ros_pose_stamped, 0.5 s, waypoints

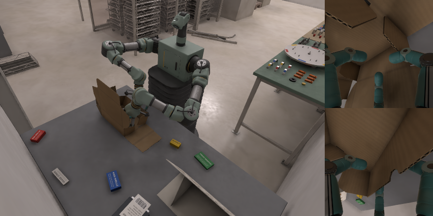R 427 39 44, 32 33 -89, -95 8 -31, 48, tips 0 -32 132, 27 16 133, -27 18 133. L 556 84 78, 25 -34 -91, 34 91 -25, 46, tips 0 29 130, 28 -16 133, -27 -16 133. Base. Camera 1033 838 976, -54 -51 -67, -72 69 5
right_pose: {position: {x: 0.4267, y: 0.0388, z: 0.0439}, orientation: {x: -0.677, y: 0.697, z: 0.010, w: 0.236}}
right_gripper: {position: 0.0481}
right_thumb: {thumb_x: 0.0000, thumb_y: -0.0324, thumb_z: 0.1324}
right_index: {index_x: 0.0271, index_y: 0.0159, index_z: 0.1329}
right_middle: {middle_x: -0.0272, middle_y: 0.0176, middle_z: 0.1327}
left_pose: {position: {x: 0.5560, y: 0.0837, z: 0.0783}, orientation: {x: 0.152, y: 0.964, z: -0.154, w: 0.152}}
left_gripper: {position: 0.0459}
left_thumb: {thumb_x: 0.0000, thumb_y: 0.0288, thumb_z: 0.1303}
left_index: {index_x: 0.0282, index_y: -0.0160, index_z: 0.1326}
left_middle: {middle_x: -0.0273, middle_y: -0.0158, middle_z: 0.1326}
base: {forward: 0.0000, left: 0.0000, turn_left: 0.000}

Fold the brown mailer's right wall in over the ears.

right_pose: {position: {x: 0.4536, y: 0.0380, z: 0.0479}, orientation: {x: -0.674, y: 0.700, z: 0.011, w: 0.236}}
right_gripper: {position: 0.0484}
right_thumb: {thumb_x: 0.0000, thumb_y: -0.0323, thumb_z: 0.1324}
right_index: {index_x: 0.0273, index_y: 0.0161, index_z: 0.1330}
right_middle: {middle_x: -0.0282, middle_y: 0.0149, middle_z: 0.1327}
left_pose: {position: {x: 0.5582, y: 0.0831, z: 0.0684}, orientation: {x: 0.153, y: 0.963, z: -0.166, w: 0.145}}
left_gripper: {position: 0.0513}
left_thumb: {thumb_x: 0.0000, thumb_y: 0.0358, thumb_z: 0.1343}
left_index: {index_x: 0.0280, index_y: -0.0159, index_z: 0.1324}
left_middle: {middle_x: -0.0273, middle_y: -0.0159, middle_z: 0.1325}
base: {forward: -0.0001, left: 0.0002, turn_left: 0.001}
